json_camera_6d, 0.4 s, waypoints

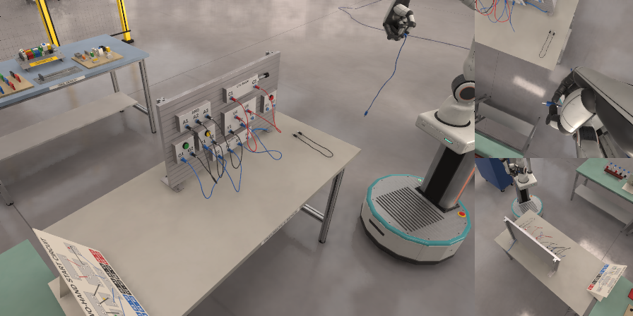R 742 -536 1502, 32 89 -32, -41 44 80, 0, tips 24 51 155, 26 78 157, 9 64 89, -15 61 80, -31 59 72. Base. Camera 1093, 1 -78 -63
{"arm": {"position": [0.742, -0.536, 1.502], "rotation": [-0.852, 0.124, -0.509, -0.412, 0.440, 0.798], "gripper": 0.000, "thumb": [0.024, 0.051, 0.155], "index": [0.026, 0.078, 0.157], "middle": [0.009, 0.064, 0.089], "ring": [-0.015, 0.061, 0.080], "little": [-0.031, 0.059, 0.072]}, "base": [0.000, 0.000, 0.000]}

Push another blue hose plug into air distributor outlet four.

{"arm": {"position": [0.742, -0.536, 1.501], "rotation": [-0.852, 0.124, -0.509, -0.412, 0.440, 0.798], "gripper": 0.000, "thumb": [0.024, 0.057, 0.153], "index": [0.027, 0.073, 0.155], "middle": [0.009, 0.064, 0.089], "ring": [-0.015, 0.062, 0.079], "little": [-0.031, 0.059, 0.072]}, "base": [0.006, 0.015, -0.022]}
